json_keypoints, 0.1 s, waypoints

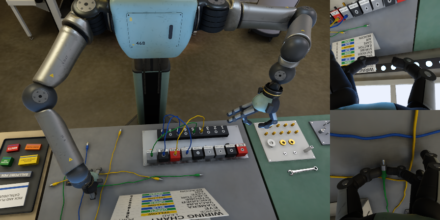R 535 -312 14, -11 0 -99, -99 -5 11, 5, tips 0 -14 127, 23 78 145, 0 8 130, -23 77 145. L 451 377 371, 32 -12 -94, 34 94 0, 25, tips 0 22 129, 23 -102 129, 0 -20 130, -23 -103 129. Base. Camera 808 -51 1049, -56 10 -83, 10 99 5
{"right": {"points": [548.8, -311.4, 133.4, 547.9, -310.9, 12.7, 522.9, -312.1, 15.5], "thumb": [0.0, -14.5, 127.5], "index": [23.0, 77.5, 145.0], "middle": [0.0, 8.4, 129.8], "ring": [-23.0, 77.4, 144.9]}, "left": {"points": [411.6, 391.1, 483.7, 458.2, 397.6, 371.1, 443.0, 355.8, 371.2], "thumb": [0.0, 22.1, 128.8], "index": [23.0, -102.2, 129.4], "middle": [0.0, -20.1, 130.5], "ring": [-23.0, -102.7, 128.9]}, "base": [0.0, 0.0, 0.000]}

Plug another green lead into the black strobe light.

{"right": {"points": [547.7, -316.7, 119.6, 544.7, -316.4, -0.8, 524.8, -317.3, 1.4], "thumb": [0.0, -15.5, 127.5], "index": [23.0, 77.6, 144.9], "middle": [0.0, 7.4, 129.8], "ring": [-23.0, 77.5, 144.8]}, "left": {"points": [411.4, 391.6, 483.7, 458.1, 398.5, 371.0, 442.6, 355.9, 371.1], "thumb": [0.0, 22.4, 128.7], "index": [23.0, -102.9, 129.6], "middle": [0.0, -21.0, 130.1], "ring": [-23.0, -102.3, 129.1]}, "base": [-0.6, -0.1, 0.000]}
